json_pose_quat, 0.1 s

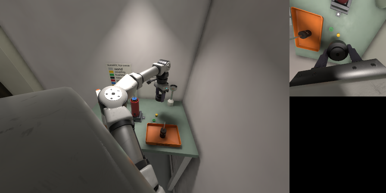R 691 389 1083, 0 1 -100, 35 94 1, 59. Base. Head 46 35. Camera 231 63 1480, 57 59 -57, 72 -69 0
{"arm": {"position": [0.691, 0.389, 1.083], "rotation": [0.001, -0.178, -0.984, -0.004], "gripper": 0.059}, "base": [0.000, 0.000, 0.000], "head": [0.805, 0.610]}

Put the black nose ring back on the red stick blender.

{"arm": {"position": [0.656, 0.419, 1.112], "rotation": [0.004, -0.114, -0.994, 0.000], "gripper": 0.049}}
